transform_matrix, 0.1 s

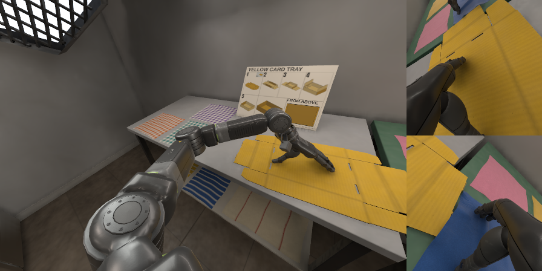R 682 -147 854, 1 0 -100, 94 34 1, 96, tips 15 -12 123, 21 106 124, 4 106 126, -13 107 122, -28 104 102. L 581 184 836, 1 1 -100, -60 80 0, 96, tips 13 37 106, 26 -141 100, 11 -148 106, -17 -141 102, -30 -124 85. Base. Head 55 30. Camera 128 74 1281, 41 71 -58, 81 -57 -13
right matrix: -0.343 0.939 0.010 0.682 0.939 0.343 0.004 -0.147 0.001 0.010 -1.000 0.854; gripper: 0.096; thumb: 0.015 -0.012 0.123; index: 0.021 0.106 0.124; middle: 0.004 0.106 0.126; ring: -0.013 0.107 0.122; little: -0.028 0.104 0.102
left matrix: -0.802 -0.597 0.007 0.581 -0.597 0.802 0.010 0.184 -0.012 0.004 -1.000 0.836; gripper: 0.096; thumb: 0.013 0.037 0.106; index: 0.026 -0.141 0.100; middle: 0.011 -0.148 0.106; ring: -0.017 -0.141 0.102; little: -0.030 -0.124 0.085
base: 0.000 0.000 0.000
head: 0.960 0.524

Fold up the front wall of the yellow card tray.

right matrix: -0.345 0.939 -0.004 0.681 0.939 0.345 0.000 -0.147 0.002 -0.003 -1.000 0.851; middle: 0.005 0.107 0.126
left matrix: -0.804 -0.594 -0.010 0.569 -0.594 0.804 0.019 0.187 -0.003 0.022 -1.000 0.825; thumb: 0.015 0.036 0.107; middle: 0.013 -0.135 0.117
head: 0.959 0.524
